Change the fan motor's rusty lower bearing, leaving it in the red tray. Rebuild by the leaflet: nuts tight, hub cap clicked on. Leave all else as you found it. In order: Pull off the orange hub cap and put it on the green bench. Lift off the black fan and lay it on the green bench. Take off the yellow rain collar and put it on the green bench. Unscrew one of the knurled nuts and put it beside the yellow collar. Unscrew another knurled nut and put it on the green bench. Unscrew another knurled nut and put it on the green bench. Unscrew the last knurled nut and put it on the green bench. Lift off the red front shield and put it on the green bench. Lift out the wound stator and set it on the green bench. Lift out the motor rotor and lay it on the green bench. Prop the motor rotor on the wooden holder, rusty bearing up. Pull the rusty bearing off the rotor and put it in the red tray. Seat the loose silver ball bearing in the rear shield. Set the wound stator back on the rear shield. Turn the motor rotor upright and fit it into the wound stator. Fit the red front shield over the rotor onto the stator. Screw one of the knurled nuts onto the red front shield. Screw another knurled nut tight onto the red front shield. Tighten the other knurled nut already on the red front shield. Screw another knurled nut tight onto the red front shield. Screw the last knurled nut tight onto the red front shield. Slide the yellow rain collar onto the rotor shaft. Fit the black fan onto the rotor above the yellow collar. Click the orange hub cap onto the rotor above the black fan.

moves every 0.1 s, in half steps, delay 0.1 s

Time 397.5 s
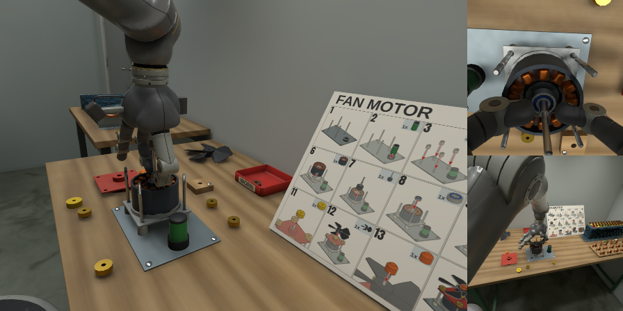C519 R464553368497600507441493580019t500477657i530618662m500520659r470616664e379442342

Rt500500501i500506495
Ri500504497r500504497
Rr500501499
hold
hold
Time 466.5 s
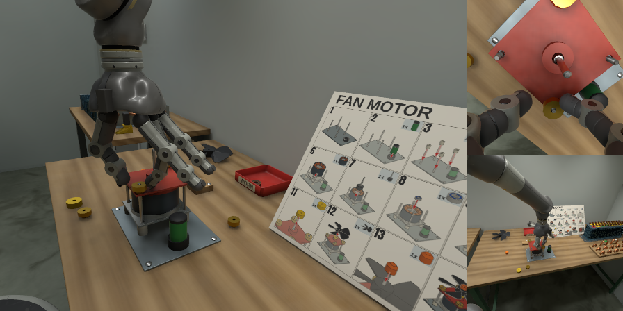C519 R460547353505600499599495486032t500474675i530622659m500529679r470620661e373431379

R519496461m500496499r500503497
R556494496r500503497
R544498529r500506494
R513500549
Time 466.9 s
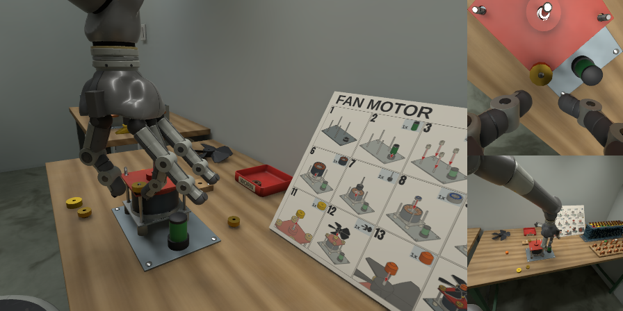C519 R466547346504600500599496485028t500474675i530622659m500524678r470618663e379435378

R506496566
R513504579t500501501
R483516549
R446508506
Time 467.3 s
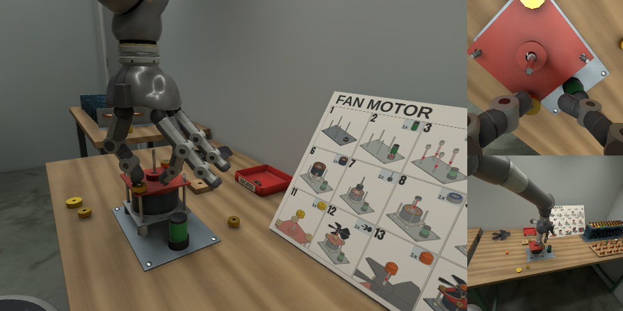C519 R465548360503600499599496485027t500474676i530622659m500524678r470619662e377434382

R452498469
R485500453
R494504438
R487502431m500497500
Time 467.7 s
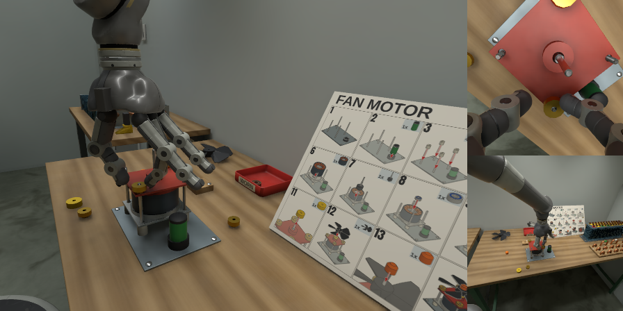C519 R460547353505600499599495486031t500473676i530622659m500528678r470619662e373431379

R517496459m500496500
R556494496m500499500
R546498529
R515500547
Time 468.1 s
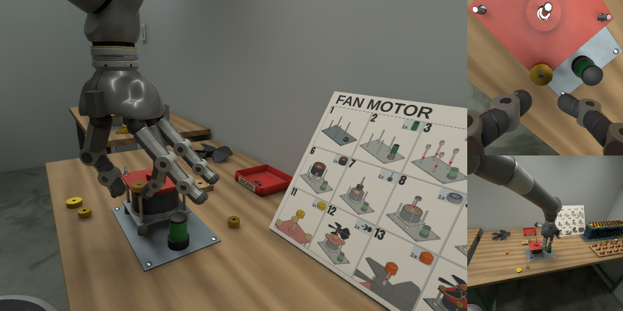C519 R466547347504600500599496485028t500473676i530622659m500524678r470619662e379435378

R506496566t500500499
R520502583
R520510561t500504499
Rt500502500
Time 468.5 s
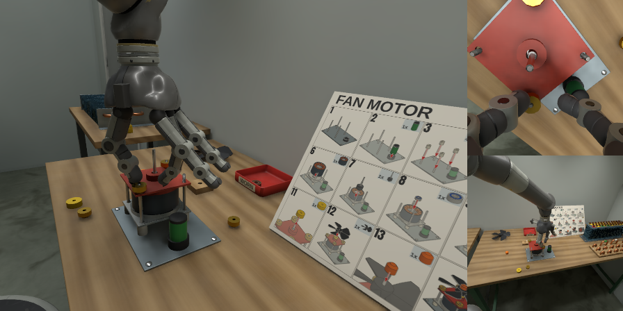C519 R468547360504600499599496486029t500472676i530622659m500524678r470619662e379435382

hold
hold
R484504497500488500500
R469504488500478500500
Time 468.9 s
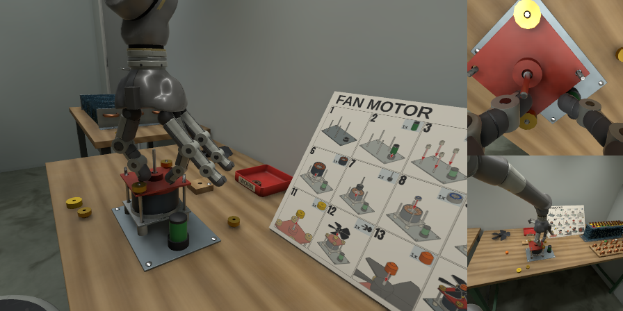C519 R468547360504600499599496486027t500474676i530622659m500524678r470619662e378434382

R474502476500476500500
R488504469500478500500
R496506472500486500500
R497504478
